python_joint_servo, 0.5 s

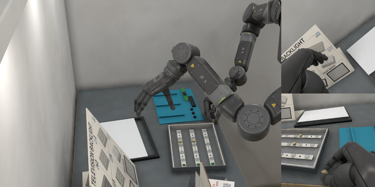R joints 4 72 -66 118 -52 -24 160, 287 -216 822, 15 67 -73, 98 -19 2, 1, tips 15 35 125, 16 57 126, 7 44 67, -10 41 59, -22 41 54. L joints 58 15 -47 94 26 -97 47, 553 63 1053, 0 0 -100, -100 0 0, 96, tips 15 12 123, 21 -106 124, 4 -106 125, -13 -107 122, -28 -104 102. Torso joints 383. Base. Camera 685 1439 1827, -5 -89 -46, -99 9 -5
right.servo_j([0.075, 1.262, -1.154, 2.056, -0.911, -0.413, 2.800])
right.gripper.move(0.001)
right.move_thumb(0.015, 0.035, 0.125)
right.move_index(0.016, 0.057, 0.126)
right.move_middle(0.007, 0.044, 0.067)
right.move_ring(-0.010, 0.041, 0.059)
right.move_little(-0.022, 0.041, 0.054)
left.servo_j([1.013, 0.263, -0.824, 1.633, 0.446, -1.693, 0.816])
left.gripper.move(0.096)
left.move_thumb(0.015, 0.012, 0.123)
left.move_index(0.021, -0.106, 0.124)
left.move_middle(0.004, -0.106, 0.125)
left.move_ring(-0.013, -0.107, 0.122)
left.move_little(-0.028, -0.104, 0.102)
torso.move(0.383)
base.move(0.000, 0.000, 0.000)

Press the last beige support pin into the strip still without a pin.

right.servo_j([0.099, 1.274, -1.154, 2.061, -0.868, -0.398, 2.778])
right.gripper.move(0.000)
right.move_thumb(0.016, 0.040, 0.123)
right.move_index(0.016, 0.052, 0.125)
right.move_middle(0.007, 0.044, 0.066)
right.move_ring(-0.011, 0.042, 0.059)
right.move_little(-0.021, 0.041, 0.054)
